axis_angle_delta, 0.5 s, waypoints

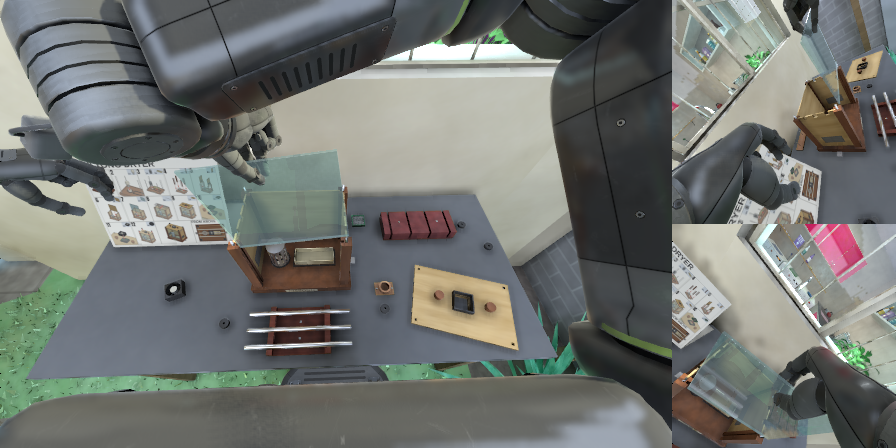R 346 109 463, 13 -19 -97, 99 6 12, 0, tips 15 38 124, 23 54 125, 7 53 126, -10 43 56, -22 42 51. L 379 449 372, 12 -17 -98, -56 80 -20, 40, tips 15 -19 124, 24 -74 126, 6 -74 125, -10 -40 66, -22 -39 60. Base. Head -2 54. Camera 66 2 713, 59 -2 -81, -3 -100 0

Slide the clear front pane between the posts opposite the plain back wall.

right position: 0.4 0.8 0.0; rotation: -0.15 -0.08 -0.99 0.5; thumb: 0.1 1.7 -0.6; index: -0.1 -0.7 -0.3; middle: -0.2 -0.9 -0.5; ring: 0.0 -0.1 0.0; little: 0.1 0.0 0.0
left position: 0.0 0.0 0.0; gripper: 4.0; thumb: 0.0 0.0 0.0; index: 0.0 0.0 0.0; middle: 0.0 0.0 0.0; ring: 0.0 0.0 0.0; little: 0.0 0.0 0.0
base: 0.0 0.0 0.0
head: -0.1 0.0
